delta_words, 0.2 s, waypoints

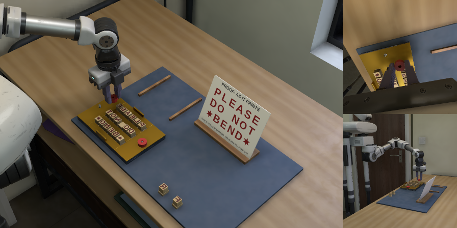R -170 970 1015, 0 100 0, 75 0 66, 24. Base. Camera 1036, 0 72 70, 100 0 0

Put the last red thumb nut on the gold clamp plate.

R left 26 near 2 ccw 27 tipleft 1 close 24 B500500500
